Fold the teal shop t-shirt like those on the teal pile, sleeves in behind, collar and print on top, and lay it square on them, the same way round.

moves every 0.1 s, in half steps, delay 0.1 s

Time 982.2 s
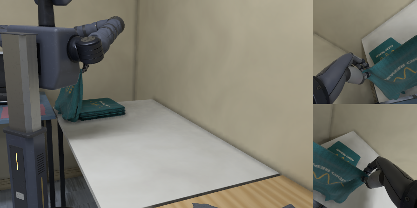C515 R391573679500600500585500553002t515542623i518559626m505558625r487552622l472553609e445504653 L361573727500600500415500447002t520460624i529444626m504443626r487451622l473449609e266522682

R527522514e521520499 L526522516
R525520513500502500500e525526499 L525520513e526492520
R523520512e522526500 L522520514501500503500
R522520514499500502500e516502495 L522518514
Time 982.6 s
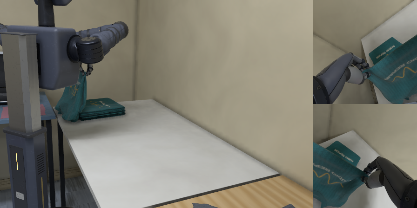C515 R396577682500600500585500553002t515542623i518559626m505558625r487552622l472553609e450510654 L366577730500600500415500447002t520460624i529444626m504443626r487451622l473449609e272521686

R522520514e511484492 L522520514
R520518513e510488494 L521518511
R519516512e513500496 L519516512500500500500
R520516510499500502500e515510497 L518518509
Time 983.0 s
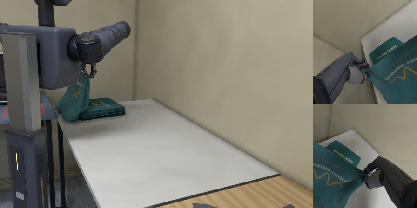C515 R401582685499600499585501553002t515542623i518559626m505558625r487552622l472553609e453510653 L371582733499600500415499447002t520460624i529444626m504443626r487451622l473449609e277521690

R520516510e515508497 L519516512499500502500
R518516509 L518514509
R516514508 L516514508
R513512509499502502500 L512512506
